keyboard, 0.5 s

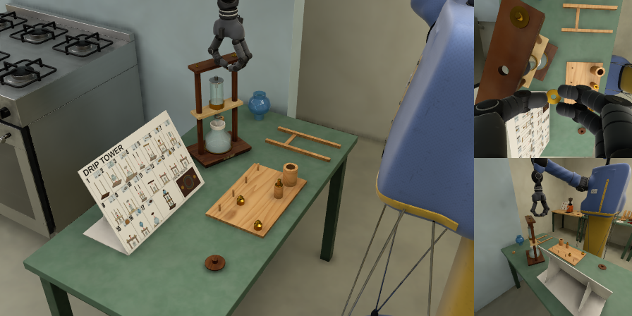R -25 739 1608, 1 100 -1, 84 -2 -54, 13, tips 0 -20 158, 15 16 161, -15 16 160. Base. Camera 1136, 0 57 82, 100 0 0

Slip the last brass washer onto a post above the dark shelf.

> a100 r15 w12 x13
